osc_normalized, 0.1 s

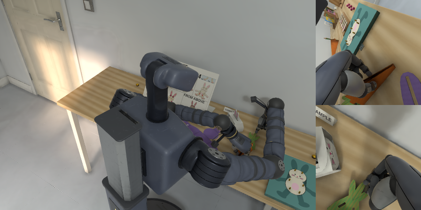R 631 -148 40, -38 6 -92, 91 18 -37, 0, tips 21 44 80, 16 52 126, 6 44 74, -10 40 66, -23 39 60. L 443 -169 29, 33 5 -94, -14 99 0, 4, tips 16 -33 125, 15 -61 126, 6 -43 73, -10 -41 65, -21 -40 59. Base. Camera -394 -475 987, 53 57 -63, 73 -68 0

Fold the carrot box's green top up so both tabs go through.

[-0.029, -0.005, 0.059, 0.000, 0.000, 0.000, 1.00, 0.000, 0.000, 0.000, 0.000, 0.000, 0.000, 0.000, 0.000, 0.000, 0.000, 0.000, 0.000, 0.000, 0.000, 0.000, 0.000, 0.000, 0.000, 0.000, 0.000, 0.000, 0.95, 0.000, 0.000, 0.000, 0.000, 0.000, 0.000, 0.000, 0.000, 0.000, 0.000, 0.000, 0.000, 0.000, 0.000, 0.000, 0.000, 0.000, 0.000]
